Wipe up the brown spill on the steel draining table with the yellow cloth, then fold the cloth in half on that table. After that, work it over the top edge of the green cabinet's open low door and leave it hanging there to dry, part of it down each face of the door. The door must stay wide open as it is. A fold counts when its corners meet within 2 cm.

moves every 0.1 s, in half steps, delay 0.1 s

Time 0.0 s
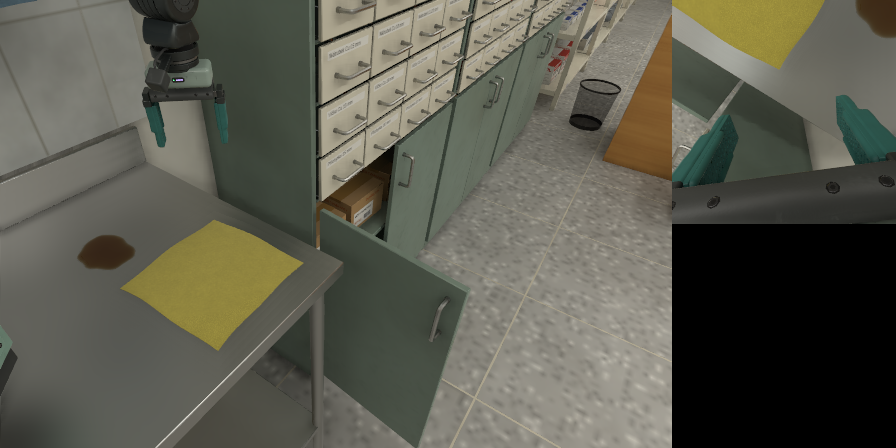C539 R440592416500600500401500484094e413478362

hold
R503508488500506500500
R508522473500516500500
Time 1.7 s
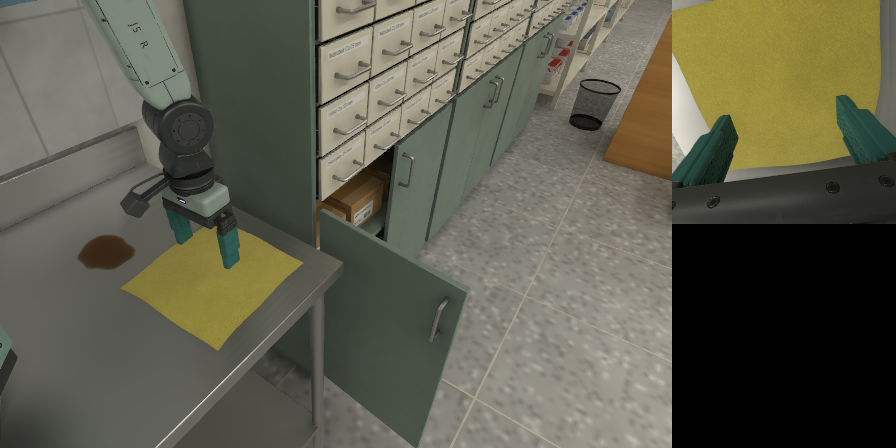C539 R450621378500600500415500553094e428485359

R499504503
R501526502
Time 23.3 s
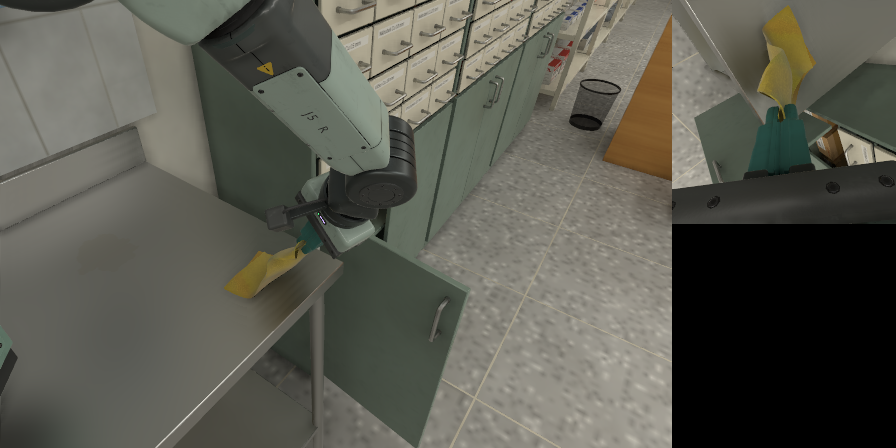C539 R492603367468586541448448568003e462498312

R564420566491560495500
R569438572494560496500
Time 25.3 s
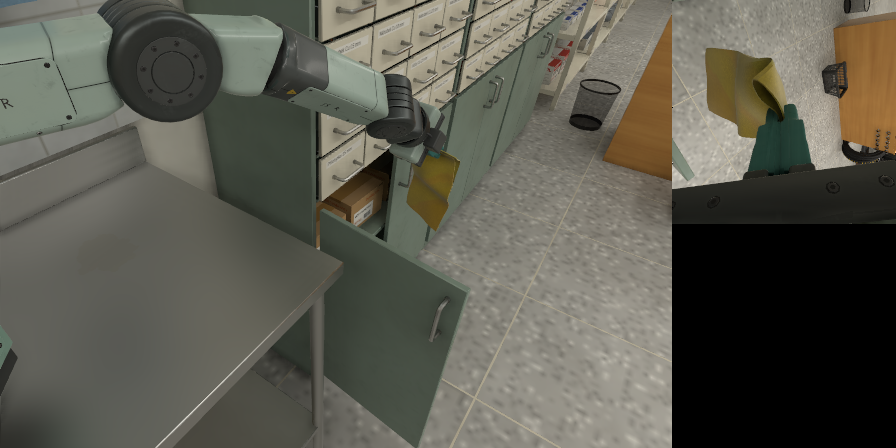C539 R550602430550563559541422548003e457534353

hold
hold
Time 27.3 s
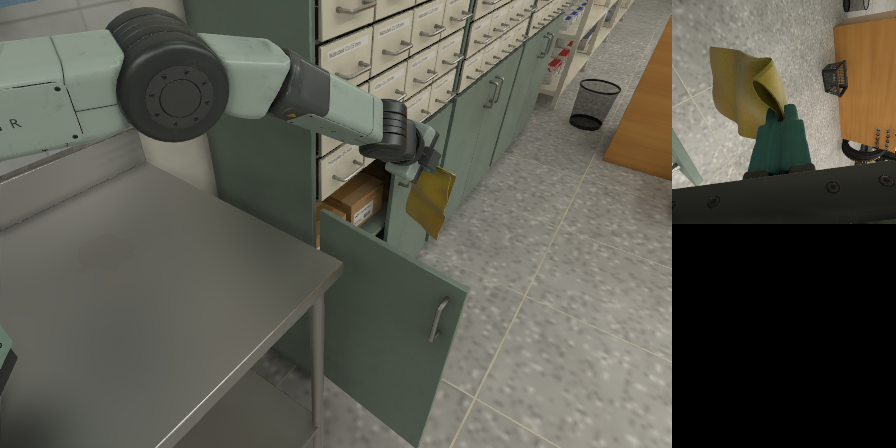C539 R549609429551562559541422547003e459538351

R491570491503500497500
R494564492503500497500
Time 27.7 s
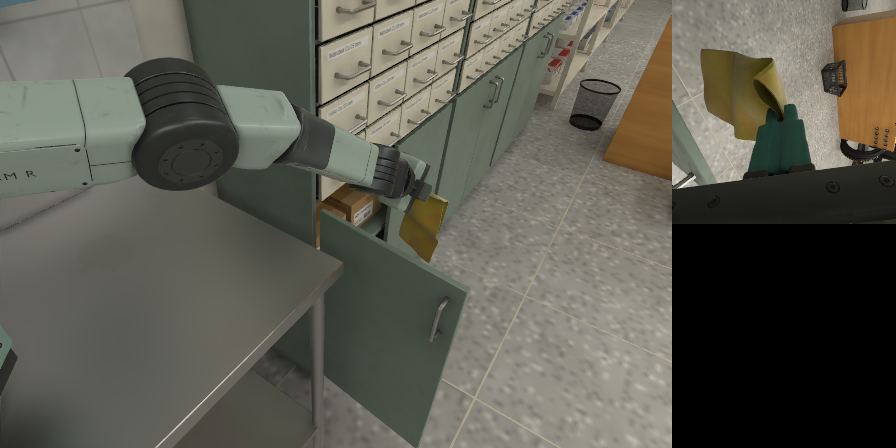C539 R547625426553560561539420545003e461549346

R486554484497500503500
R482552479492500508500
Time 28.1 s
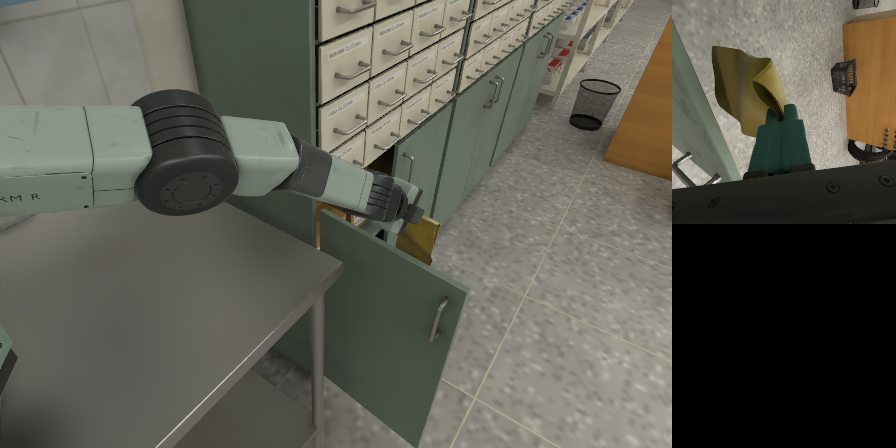C539 R545635423551562559541422547003e461556345

R471522465478500520500
R469516464475500522500
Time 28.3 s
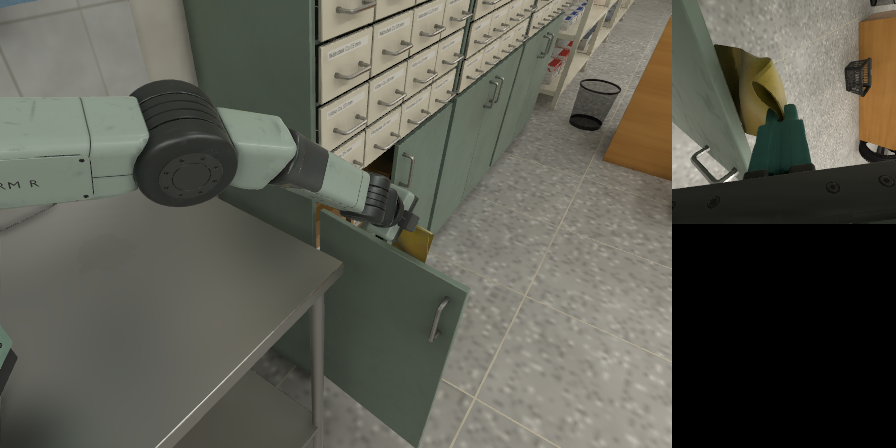C539 R542640421548568556544426552003e460554347

R469520459473500523500
R467528460475500522500
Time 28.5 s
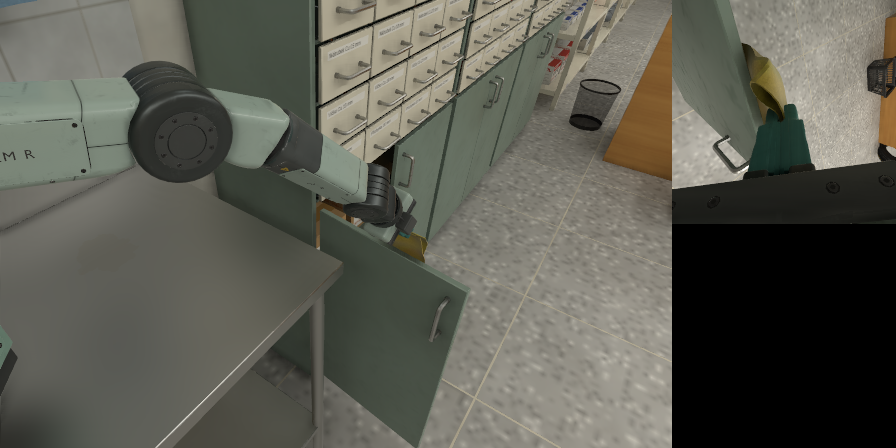C539 R538642416541578548551437559003e458550351

R470536461476502519500
R471544465479502516500
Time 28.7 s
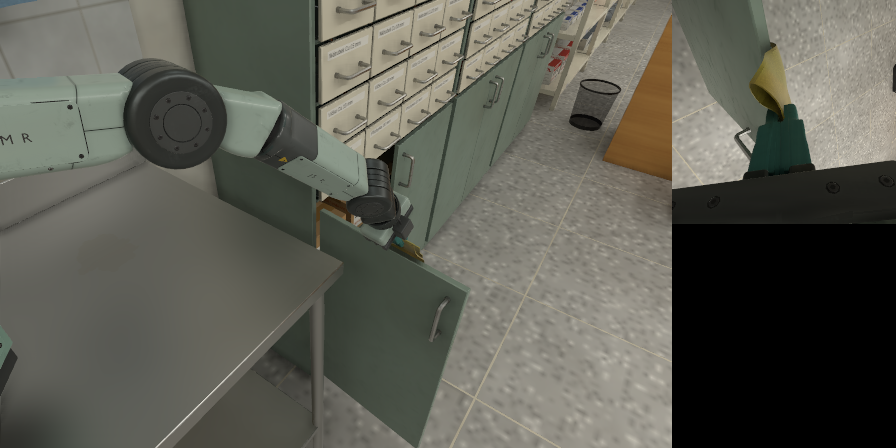C539 R535644413536583543554444563003e456549354

R475548474485500511500
R482546479491500509500
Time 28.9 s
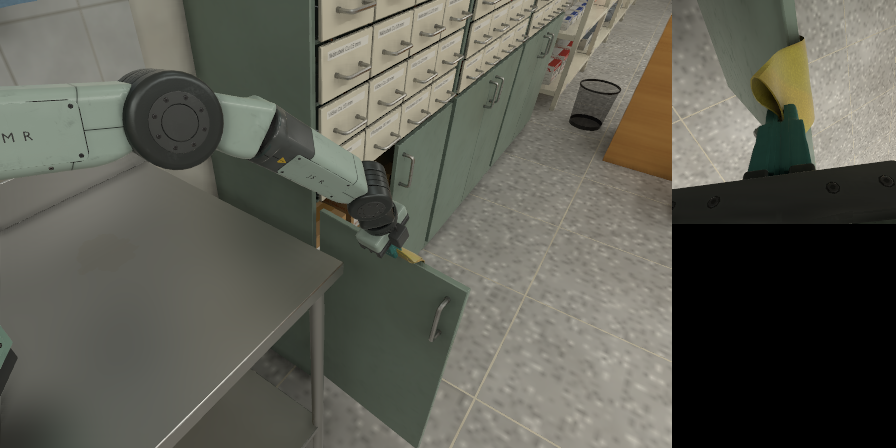C539 R532650408530589534558454567003e454551356

R487540486492500506500
R495522493
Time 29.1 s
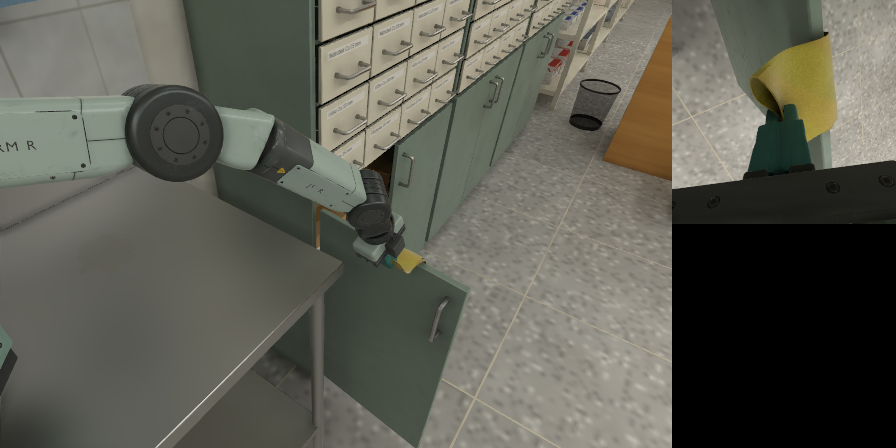C539 R530654406528591532559458568003e454555356

R497510497
hold
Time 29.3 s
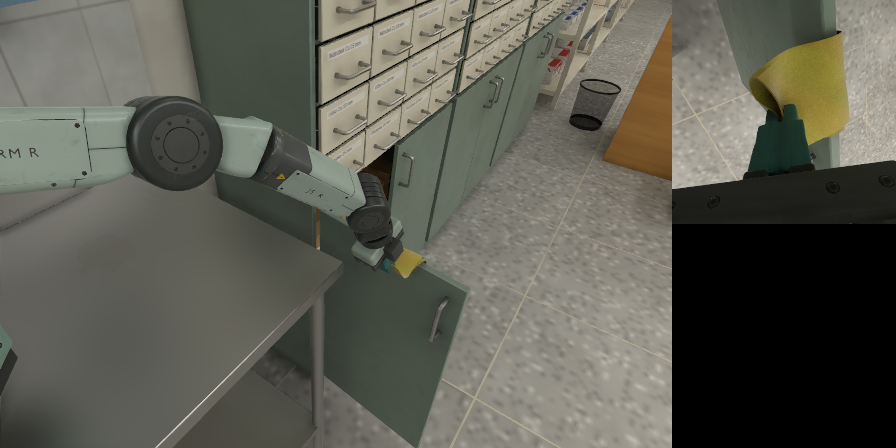C539 R530656406527591530560459569003e453558356

hold
hold
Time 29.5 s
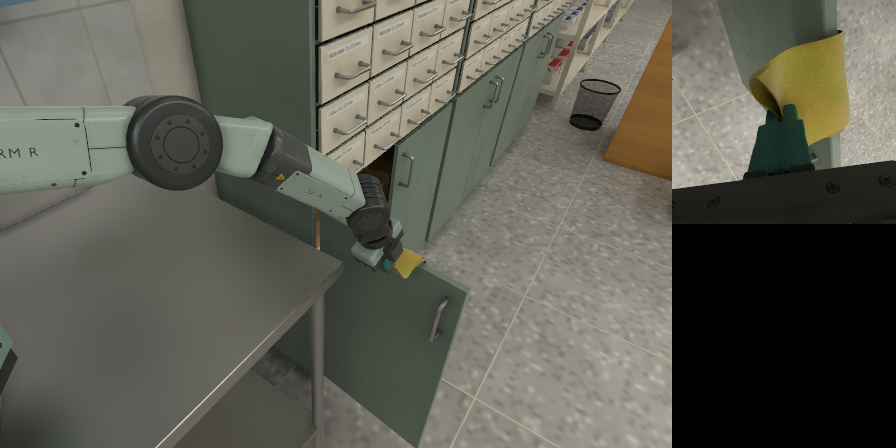C539 R529656406527591530560459569003e453558356

R500500500501500502527
hold
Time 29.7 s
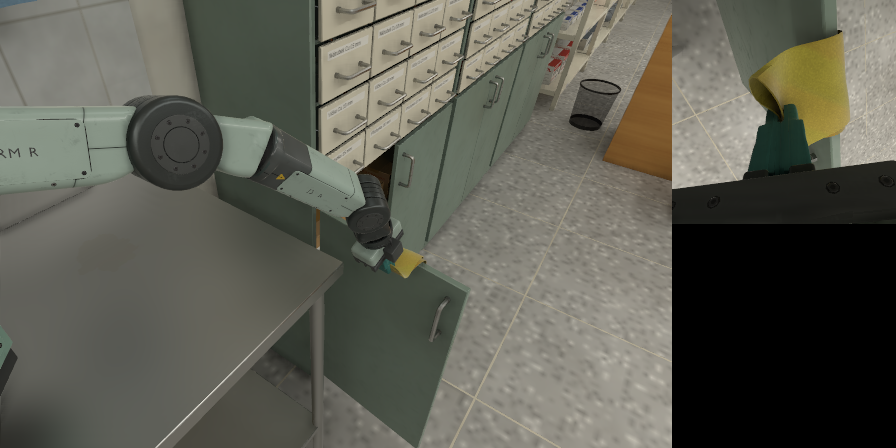C539 R529656406527591530560459569003e453558356

R500502500501498502540
R497504499499498503540
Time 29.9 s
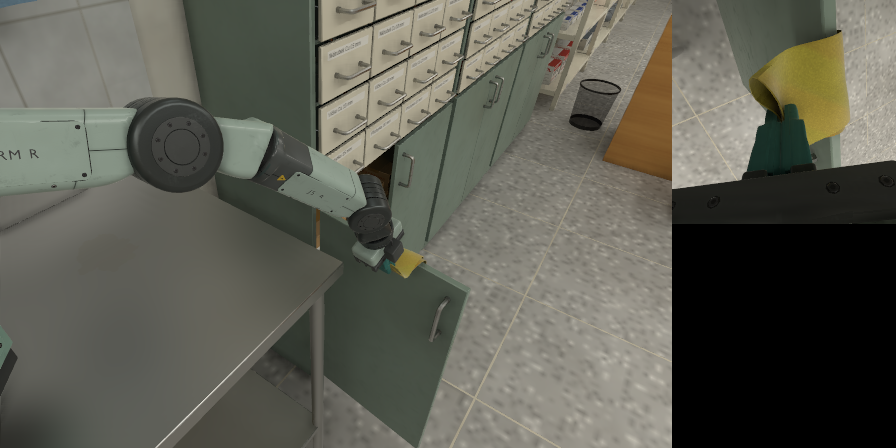C539 R530656406527591531560459569011e453559355

R496502495497500503536
R492492492495500504500
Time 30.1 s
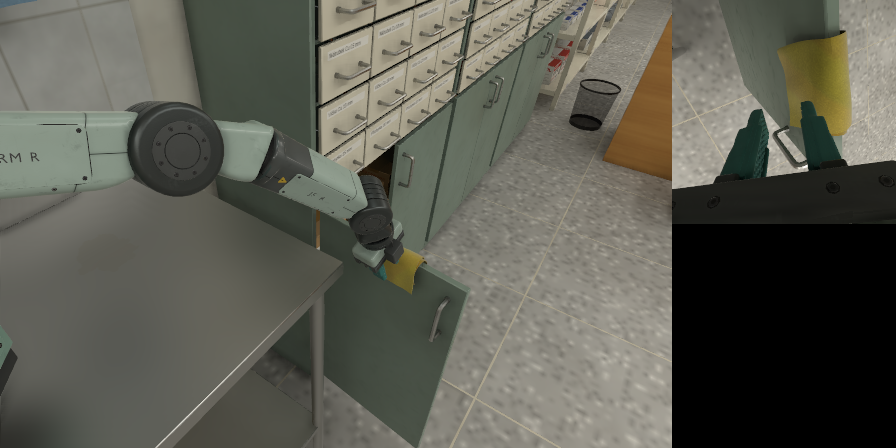C539 R529657406526592531560460570033e453559355

R491482489493500505518
R489468485493500505500
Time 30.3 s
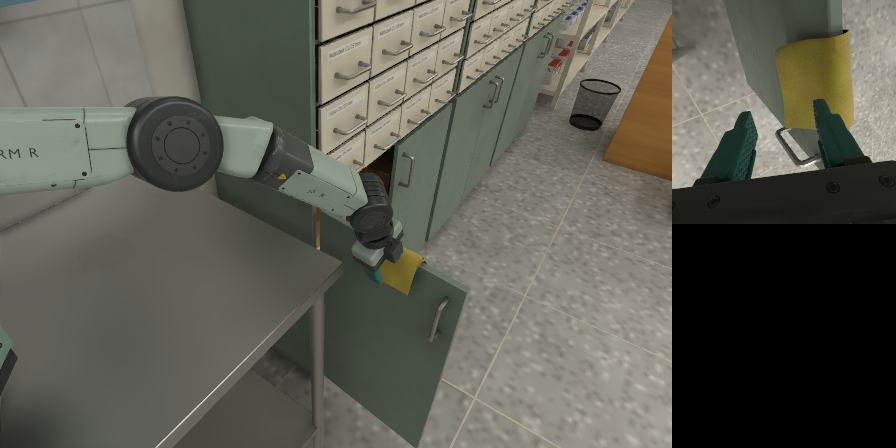C539 R529656405524592529560462570054e453558355

R486452484495500504514
R487430486
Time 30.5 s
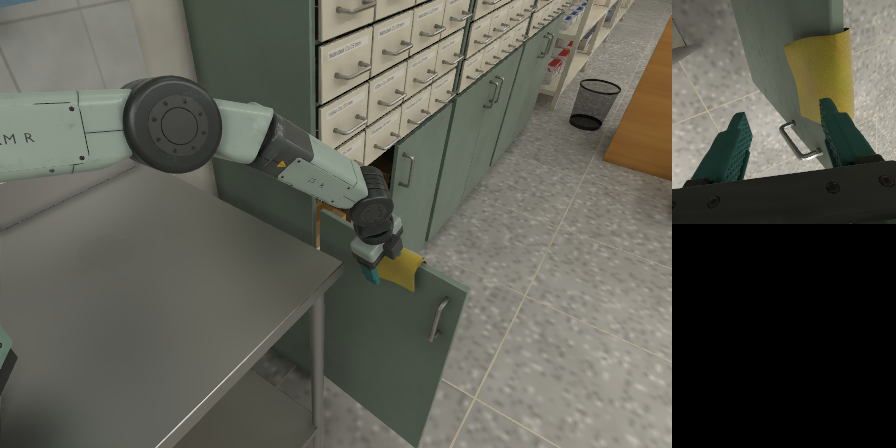C539 R527652403523594527561465571072e453553357

R488414488498500501515
R491402489
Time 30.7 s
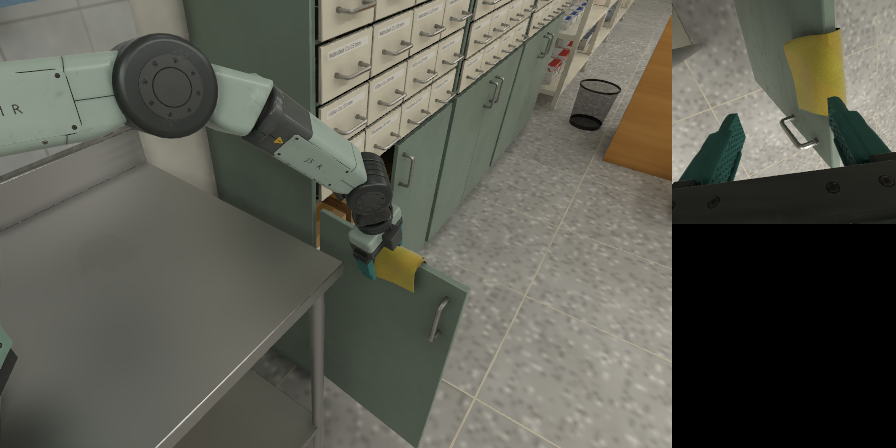C539 R526647402522594527561466571079e454544358

R491402491
R494418492
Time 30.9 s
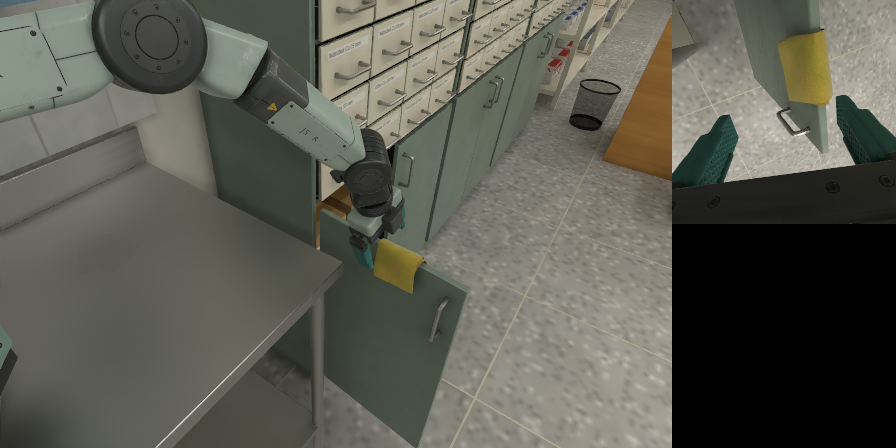C539 R525634401522594526561465571094e453532359

R497438493
R498464496
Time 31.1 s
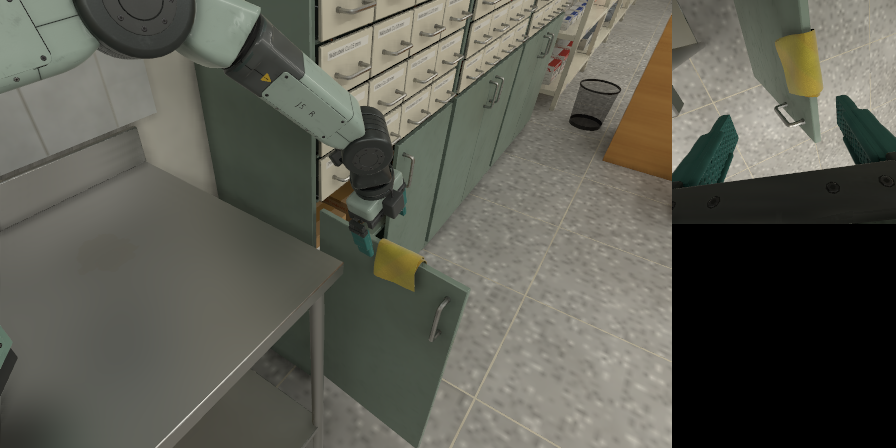C539 R524626400522594526561466571094e451523359

hold
hold
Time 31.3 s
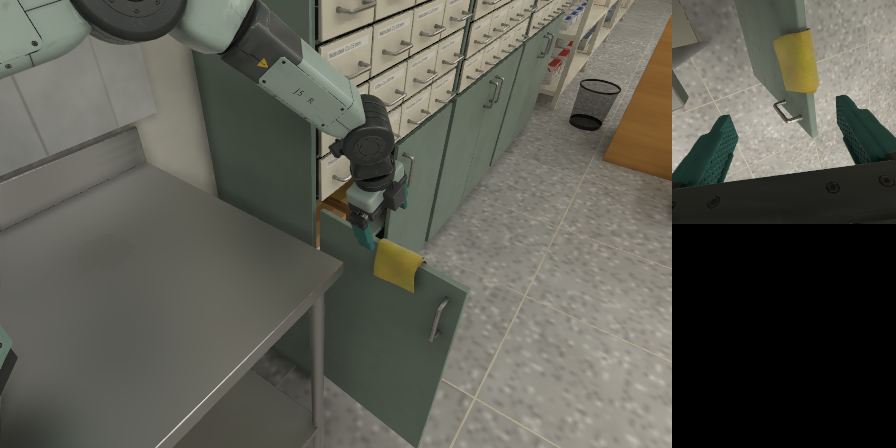C539 R524623399522594526561466571094e451520359

hold
hold
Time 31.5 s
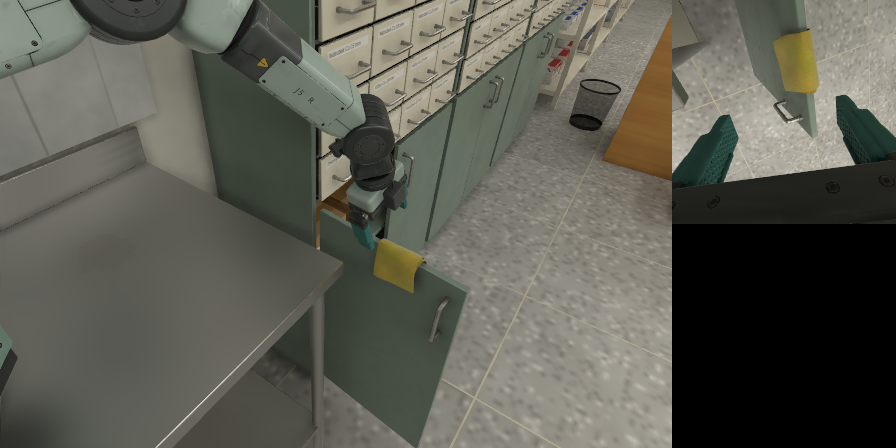C539 R524623400522594526561466571094e450520359

hold
hold
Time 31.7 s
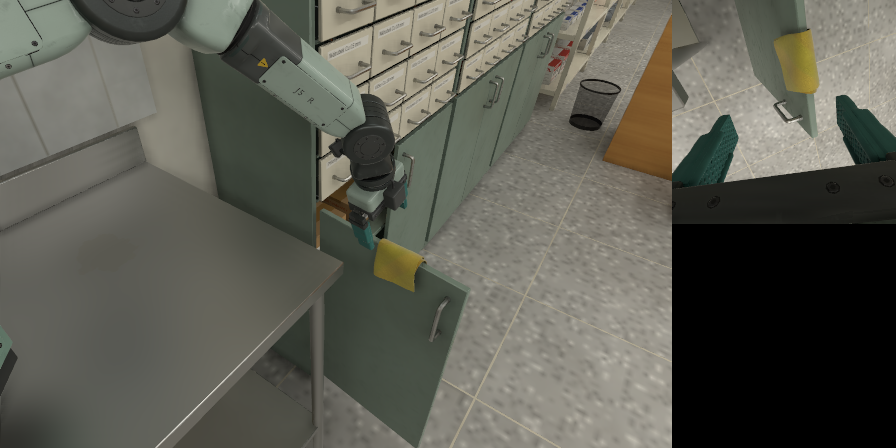C539 R524623400522594526561466571094e450520359

hold
hold
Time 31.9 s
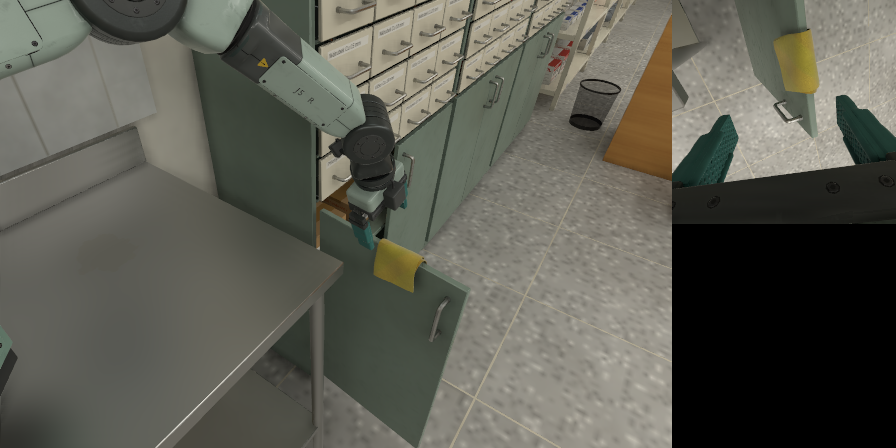C539 R524623400522594526561466571094e450520359

hold
hold
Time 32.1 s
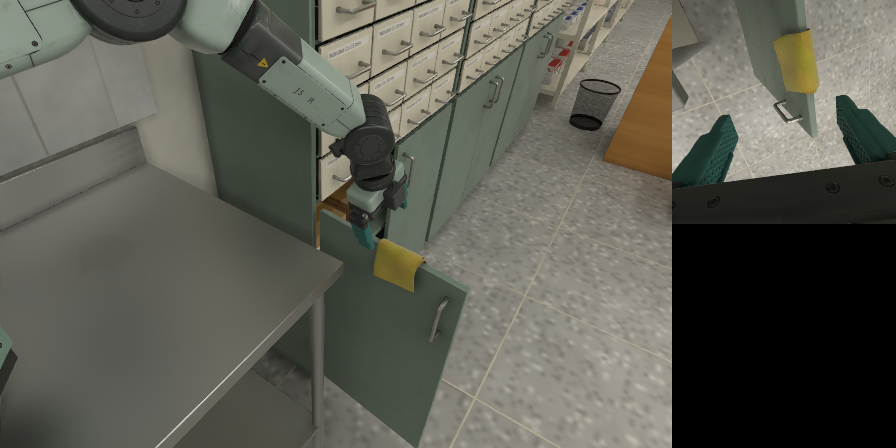C539 R524623400522594526561466571094e450520359

hold
hold
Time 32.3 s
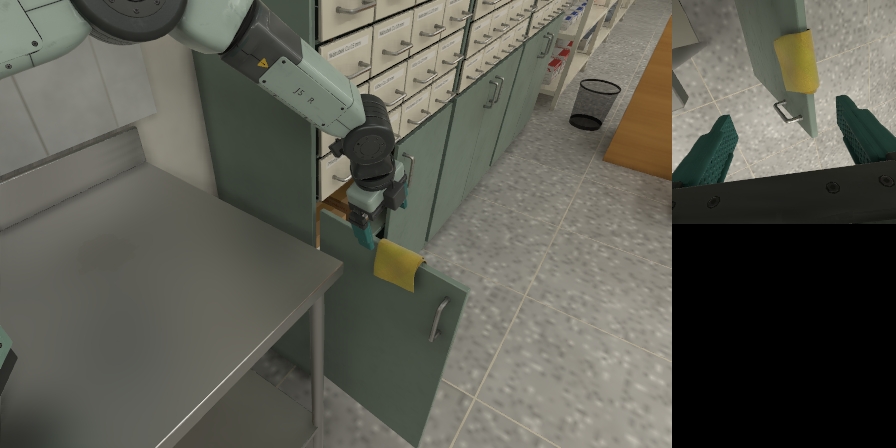C539 R524623400522594526561466571094e450520359

hold
hold
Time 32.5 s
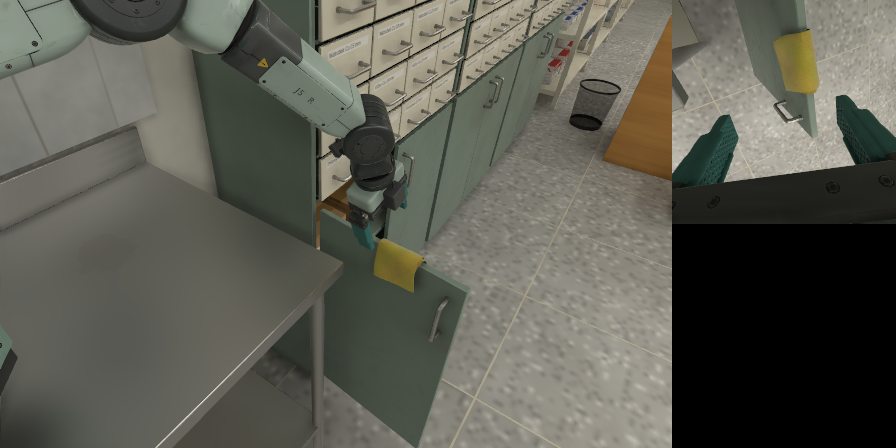C539 R524623400522594526561466571094e450520359

hold
hold
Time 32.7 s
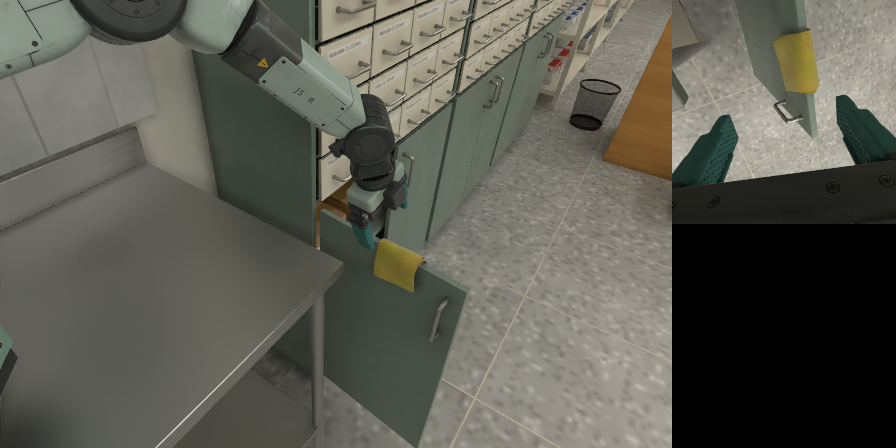C539 R524623400522594526561466571094e450520359

hold
hold
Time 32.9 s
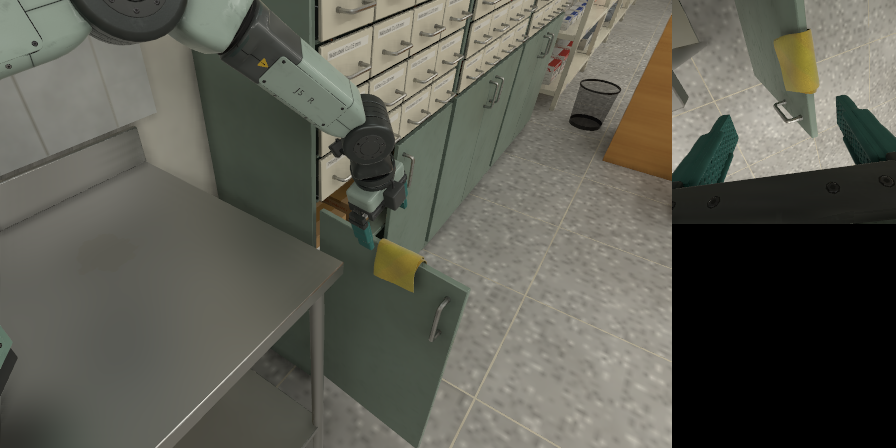C539 R524623400522594526561466571094e450520359

done
